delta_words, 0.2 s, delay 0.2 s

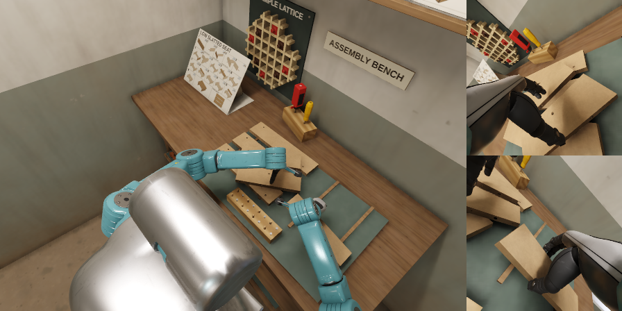R 266 874 445, 0 100 0, 76 0 65, 59, tips 15 9 124, 24 83 125, 6 83 125. L 157 855 642, -6 100 1, -23 0 -97, 90, tips 15 6 124, 24 -99 125, 7 -99 125. Base. Camera 959, 0 77 64, 100 0 0

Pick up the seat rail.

R right 24 up 34 near 11 tipaway 13 cw 4 tipleft 3 close 15t502540490i498478497m499479495 L left 20 up 4 near 8 cw 14 close 31t500483500i500515500m500516500 B500500500
